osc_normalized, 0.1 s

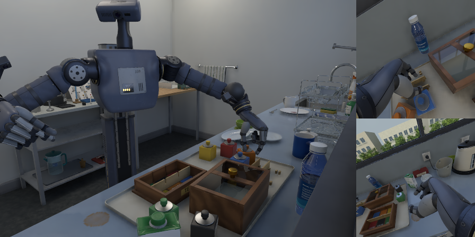R 499 -372 247, 17 80 -57, 98 -20 1, 18, tips 15 24 124, 15 70 125, 6 44 75, -10 40 66, -21 39 60. L 602 231 110, 7 -22 -97, -95 -31 0, 17, tips 15 -25 124, 15 -69 126, 6 -44 74, -10 -40 66, -21 -39 60. Base. Camera 1123 -412 431, -81 53 -26, 54 84 0

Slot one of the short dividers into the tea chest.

[0.000, 0.000, 0.000, 0.000, 0.000, 0.000, 0.62, 0.000, 0.000, 0.000, 0.000, 0.000, 0.000, 0.000, 0.000, 0.000, 0.000, 0.000, 0.000, 0.000, 0.000, 0.000, 0.040, 0.118, -0.070, 0.010, 0.005, 0.006, 0.65, 0.000, 0.000, 0.000, 0.000, 0.000, 0.000, 0.000, 0.000, 0.000, 0.000, 0.000, 0.000, 0.000, 0.000, 0.000, 0.000, 0.000, 0.000]
